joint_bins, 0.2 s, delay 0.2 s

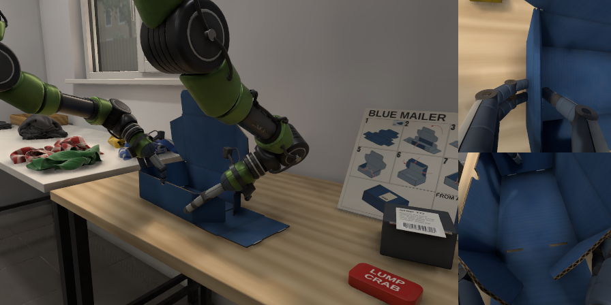R joints 0 19 42 37 -106 -16, 463 -61 36, 4 68 -73, 100 -8 -2, 126, tips 0 -93 134, 12 92 135, -12 94 136. L joints 14 -8 84 55 -80 50, 455 180 45, 38 -20 -90, -11 -98 17, 16, tips 0 18 142, 12 -16 144, -12 -16 144. Torso joints 774. Base. Camera -72 -619 330, 70 68 -21, 70 -72 1

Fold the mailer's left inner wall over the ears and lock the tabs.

128 128 128 128 128 128 255 128 128 128 128 128 128 128 128 128 128 127 129 128 130 129 1 128 128 128 128 128 128 128 128 128 128 128 128 128
